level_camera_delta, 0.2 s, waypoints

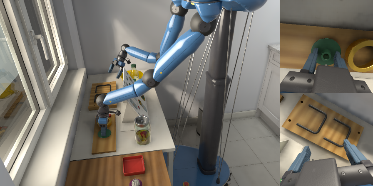R -254 753 1617, -49 84 -22, -67 -20 72, 94. L -275 889 1078, -10 99 0, -1 0 100, 46. Base. Camera 925, -3 50 86, 100 6 0

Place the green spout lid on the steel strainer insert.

R500500500 L500500500500500500495 B500500500
